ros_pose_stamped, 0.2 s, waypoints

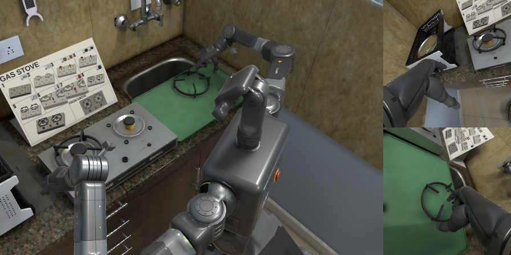R 396 -617 909, 0 0 -100, 80 60 1, 46, tips 15 5 124, 15 88 126, 6 43 74, -10 40 66, -21 39 59. L 394 307 1112, 0 0 -100, -100 0 0, 96, tips 15 12 123, 21 -106 124, 4 -106 125, -13 -107 122, -28 -104 102. Base. Camera -129 724 2039, 27 -63 -72, -89 -45 6
right_pose: {position: {x: 0.3964, y: -0.6170, z: 0.9091}, orientation: {x: 0.445, y: 0.895, z: 0.002, w: 0.001}}
right_gripper: {position: 0.0461}
right_thumb: {thumb_x: 0.0149, thumb_y: 0.0047, thumb_z: 0.1245}
right_index: {index_x: 0.0150, index_y: 0.0882, index_z: 0.1257}
right_middle: {middle_x: 0.0063, middle_y: 0.0434, middle_z: 0.0742}
right_ring: {ring_x: -0.0097, ring_y: 0.0399, ring_z: 0.0659}
right_little: {little_x: -0.0213, little_y: 0.0386, little_z: 0.0594}
left_pose: {position: {x: 0.3939, y: 0.3071, z: 1.1116}, orientation: {x: 0.707, y: -0.707, z: 0.000, w: 0.000}}
left_gripper: {position: 0.0960}
left_thumb: {thumb_x: 0.0151, thumb_y: 0.0120, thumb_z: 0.1231}
left_index: {index_x: 0.0211, index_y: -0.1057, index_z: 0.1242}
left_middle: {middle_x: 0.0040, middle_y: -0.1062, middle_z: 0.1253}
left_ring: {ring_x: -0.0125, ring_y: -0.1069, ring_z: 0.1215}
left_little: {little_x: -0.0281, little_y: -0.1044, little_z: 0.1022}
base: {forward: 0.0000, left: 0.0000, turn_left: 0.000}

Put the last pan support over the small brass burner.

right_pose: {position: {x: 0.3965, y: -0.6172, z: 0.9084}, orientation: {x: 0.446, y: 0.895, z: 0.001, w: 0.002}}
right_thumb: {thumb_x: 0.0145, thumb_y: 0.0043, thumb_z: 0.1244}
right_index: {index_x: 0.0145, index_y: 0.0886, index_z: 0.1257}
right_middle: {middle_x: 0.0063, middle_y: 0.0435, middle_z: 0.0738}
right_ring: {ring_x: -0.0097, ring_y: 0.0398, ring_z: 0.0658}
right_little: {little_x: -0.0208, little_y: 0.0387, little_z: 0.0588}
left_pose: {position: {x: 0.3936, y: 0.3074, z: 1.1117}, orientation: {x: 0.707, y: -0.707, z: 0.000, w: 0.001}}
base: {forward: 0.0000, left: -0.0001, turn_left: 0.000}
